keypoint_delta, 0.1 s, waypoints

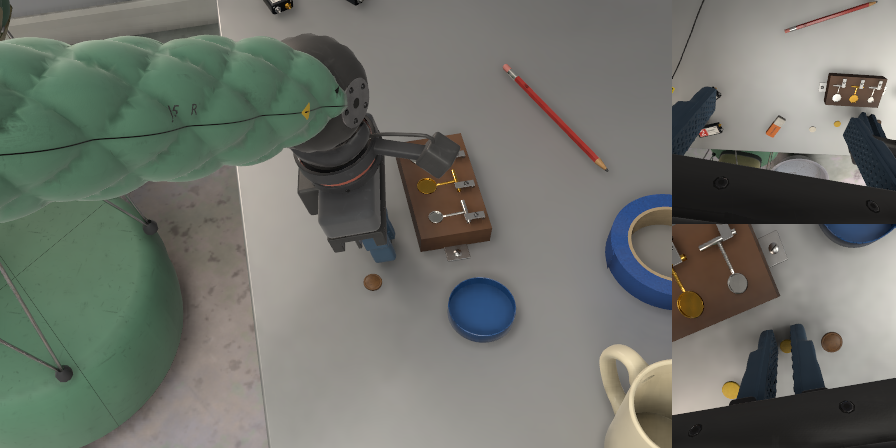R 12 656 438, 26 97 0, -1 0 -100, 13. L 117 400 666, 0 100 0, -1 0 -100, 110. Camera 670, -4 82 57, 100 5 0

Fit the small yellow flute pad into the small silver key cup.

R499500500501501495501500504 L500500500500500499500500499
